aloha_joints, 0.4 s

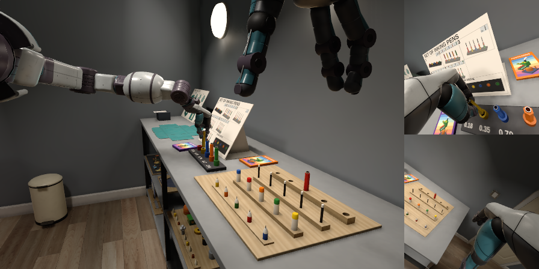R joints 42 108 -4 130 88 -61 43, 546 -408 406, 0 0 -100, 100 0 0, 119, tips 21 -14 152, 30 130 154, 6 130 155. L joints 92 68 -76 97 46 -63 65, 786 502 116, 3 1 -100, -89 -45 -3, 0, tips 22 -43 153, 24 -72 155, 9 -56 79. Torso joints 462. Base. Camera 323 -657 415, 36 90 -23, 93 -37 -2
[1.603, 1.188, -1.328, 1.688, 0.801, -1.102, 1.137, 0.00, 0.022, -0.043, 0.153, 0.024, -0.072, 0.155, 0.009, -0.056, 0.079, 0.738, 1.890, -0.062, 2.272, 1.539, -1.059, 0.757, 1.00, 0.021, -0.014, 0.152, 0.030, 0.130, 0.154, 0.006, 0.130, 0.155, 0.462, 0.000, 0.000, 0.000]

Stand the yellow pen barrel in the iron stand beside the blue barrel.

[1.578, 1.195, -1.331, 1.711, 0.733, -1.092, 1.207, 0.00, 0.024, -0.055, 0.149, 0.026, -0.060, 0.151, 0.009, -0.056, 0.079, 0.736, 1.890, -0.060, 2.271, 1.538, -1.059, 0.757, 1.00, 0.021, -0.014, 0.152, 0.030, 0.130, 0.154, 0.006, 0.130, 0.155, 0.462, 0.000, 0.000, 0.000]
